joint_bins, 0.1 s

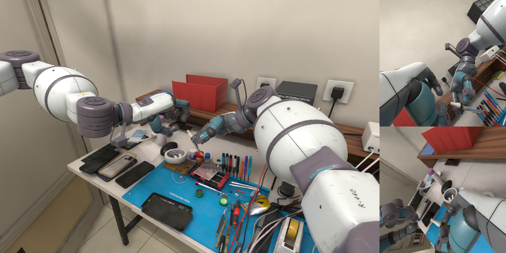R joints 110 53 -77 87 130 -76 26, 708 -172 209, -72 54 -43, 69 52 -50, 3, tips 24 41 133, 27 73 135, 8 55 83. L joints 127 28 -100 128 7 -76 92, 700 -134 268, 64 -21 -74, -66 33 -67, 7, tips 24 -39 133, 26 -78 136, 9 -54 93. Torso joints 343. Camera 241 -473 560, 74 49 -47, 54 -84 -2

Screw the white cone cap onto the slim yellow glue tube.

131 128 128 129 125 126 129 0 128 128 128 128 128 128 128 128 128 127 131 135 125 144 135 135 14 128 128 128 128 128 128 128 128 128 124
